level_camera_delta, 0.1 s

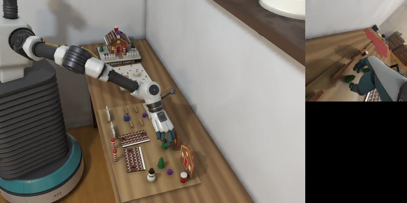R 82 890 909, 0 100 0, 53 0 -85, 38, tips 15 21 125, 24 73 126, 6 74 125, -10 41 66, -22 40 60. Base. Camera 955, 2 60 80, 100 -3 0

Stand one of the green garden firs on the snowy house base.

R500521500500500500490t500505500i500494500m500495500r500500500l500500500
